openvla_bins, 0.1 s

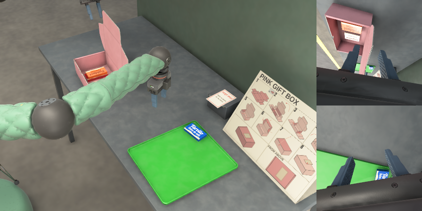R 4 -26 1459, 0 75 66, 51 -57 64, 64. L -316 -453 1766, 24 94 24, 89 -31 34, 40. Base. Camera 1077, -1 -75 -66

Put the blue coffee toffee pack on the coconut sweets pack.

150 134 123 128 138 137 147 128 128 128 128 128 128 92 128 128 128
